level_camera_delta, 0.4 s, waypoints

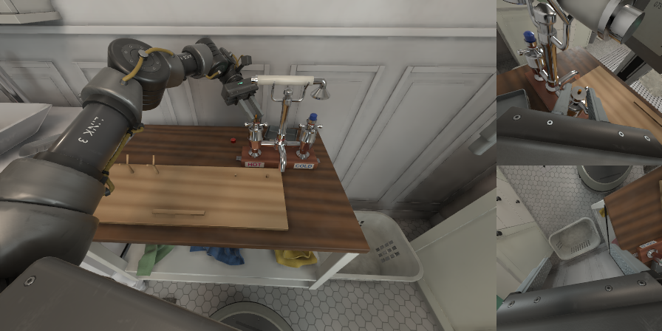R 462 188 225, 0 100 0, -96 0 28, 110. L 23 273 510, 52 53 -67, -79 0 -62, 29. Base. Head 16 44. Camera 459, 0 70 72, 100 0 0

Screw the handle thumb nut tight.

R500500500 L501501499500494500509
